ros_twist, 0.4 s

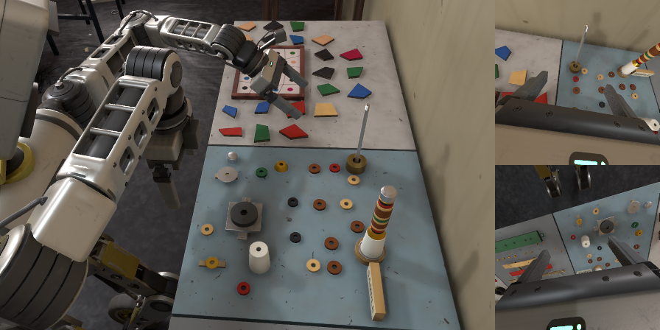R 341 24 317, 0 0 -100, 0 100 0, 110. L 533 364 216, 76 -8 -64, -10 -100 0, 107. Base. Camera 535 -427 848, -12 66 -74, 99 11 -5

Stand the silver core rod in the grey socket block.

right_twist: {linear: {x: 0.045, y: 0.002, z: -0.096}, angular: {x: 0.29, y: -0.12, z: -0.76}}
right_gripper: {position: 0.068}
left_twist: {linear: {x: 0.072, y: -0.007, z: -0.065}, angular: {x: 0.00, y: 0.00, z: 0.00}}
left_gripper: {position: 0.051}
cmd_vel: {linear: {x: 0.000, y: 0.000}, angular: {z: 0.000}}
